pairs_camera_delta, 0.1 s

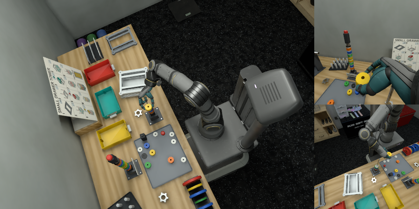R -49 11 1294, 30 88 37, -95 30 6, 21, tips 13 15 104, 13 60 105, 6 38 53. Base. Camera 2268, -16 -37 -92

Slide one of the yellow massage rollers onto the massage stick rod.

position x=-25 y=-52 z=-13 rotation rx=+1.7 ry=+3.4 rz=+7.6 grip=-15 thumb thumb_x=+0 thumb_y=+13 thumb_z=-2 index index_x=+1 index_y=-12 index_z=-3 middle middle_x=+0 middle_y=+0 middle_z=+0 | base forward=+0 left=+0 turn_left=+0.0
